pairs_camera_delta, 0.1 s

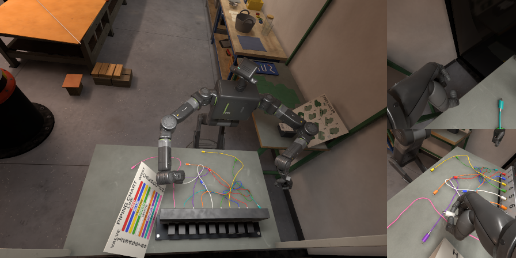R -115 287 1128, -33 24 91, 94 3 33, 2, tips 17 34 106, 18 56 110, 6 45 63, -11 43 56, -22 42 51. L 572 393 1178, -32 76 56, -94 -33 -9, 14, tips 17 -27 106, 17 -68 108, 6 -44 74, -10 -41 66, -21 -39 60. Base. Camera 2057, 15 -56 -81

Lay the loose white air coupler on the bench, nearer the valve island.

R: position x=+6 y=+5 z=-5 rotation rx=-1.9 ry=+5.5 rz=+8.6 grip=-2 thumb thumb_x=+0 thumb_y=+6 thumb_z=-4 index index_x=+2 index_y=-11 index_z=-6 middle middle_x=+0 middle_y=+0 middle_z=+1 ring ring_x=+0 ring_y=+0 ring_z=+0 little little_x=+0 little_y=+0 little_z=+0 | L: position x=+0 y=+0 z=+0 grip=+1 thumb thumb_x=+0 thumb_y=+0 thumb_z=+0 index index_x=+0 index_y=+0 index_z=+0 middle middle_x=+0 middle_y=+0 middle_z=+0 ring ring_x=+0 ring_y=+0 ring_z=-1 little little_x=+0 little_y=+0 little_z=-1 | base forward=+0 left=+0 turn_left=+0.0
